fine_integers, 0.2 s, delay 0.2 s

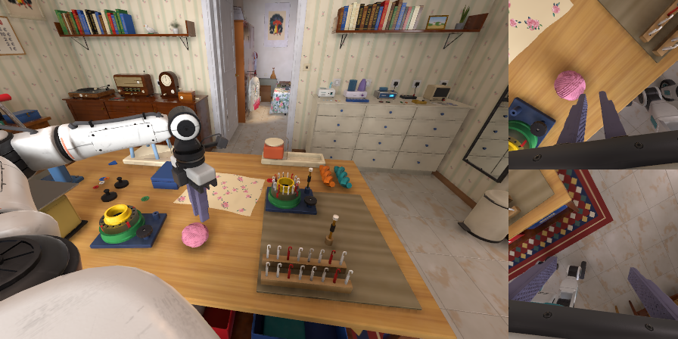R 432 -250 384, 0 0 -100, 0 -100 0, 128. L 316 465 174, 0 1 -100, 1 -100 -1, 23. Base. Head 46 32. Camera 133 64 573, 59 61 -52, 72 -70 0
43243,-25034,38358,31414,-3,7,12800,31621,46462,17432,-31349,-185,-59,2251,0,0,0,7981,5510

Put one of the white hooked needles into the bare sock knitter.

43256,-25052,38333,31426,-4,0,12800,36285,35487,16484,-30008,9271,18,2251,-2,-4,-2,7962,5526
